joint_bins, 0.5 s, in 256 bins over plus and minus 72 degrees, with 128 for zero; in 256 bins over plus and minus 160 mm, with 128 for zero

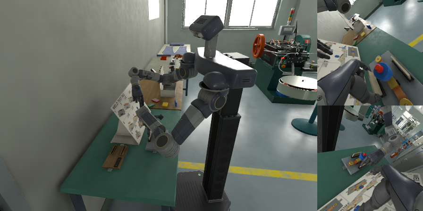R joints 63 62 -68 88 98 -102 -75, 418 -258 193, 0 0 -100, -17 98 0, 96, tips 15 -12 123, 24 106 124, 6 106 125, -10 40 66, -21 39 60. L joints 21 56 -90 89 79 -61 -42, 363 -73 75, 1 1 -100, 25 97 1, 50, tips 15 -3 124, 15 -90 125, 6 -45 63, -10 -43 56, -22 -42 50. Torso joints 622. Base. Camera 404 918 805, -9 -88 -47, -99 11 -2

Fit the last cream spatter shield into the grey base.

128 128 128 128 128 128 128 255 128 128 128 128 128 128 128 128 128 128 128 128 128 128 128 128 126 127 127 127 129 126 91 128 128 128 128 128 128 128 128 128 128 128 128 128 128 128 128 128 128 128
